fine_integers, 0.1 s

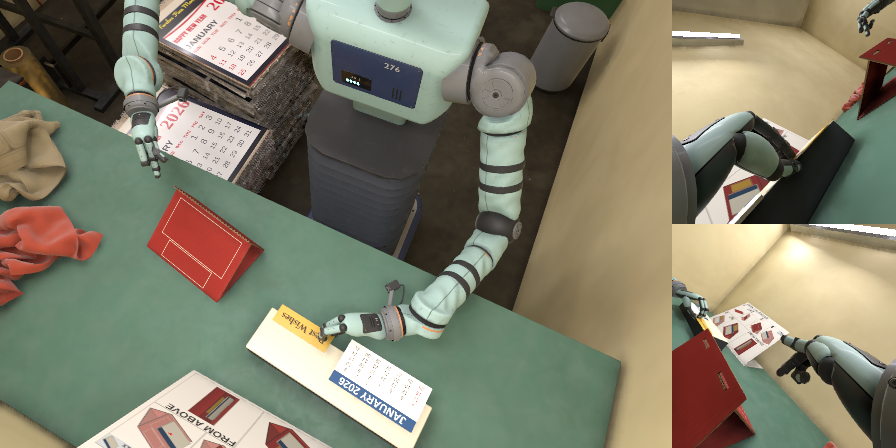R 439 -326 147, 51 43 -74, 67 34 66, 0, tips 41 74 76, 12 54 108, 5 37 63. L 589 101 60, 48 -64 -60, -36 48 -80, 0, tips 12 -25 105, 17 -36 99, 5 -38 99. Base. Camera 749 175 904, -41 -15 -90, -40 92 2
43858,-32556,14660,13620,23626,9827,0,4122,7411,7571,1195,5447,10760,533,3673,6272,58875,10081,6039,-8131,24532,-12234,0,1240,-2510,10508,1651,-3605,9893,535,-3836,9874,0,0,0

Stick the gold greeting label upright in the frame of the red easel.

43859,-32550,14664,13613,23618,9835,0,2722,3811,6671,695,4847,10560,527,3656,6292,58917,10002,5911,-8138,24562,-12211,0,1243,-3170,10372,1663,-3362,9815,452,-3473,9696,12,23,4
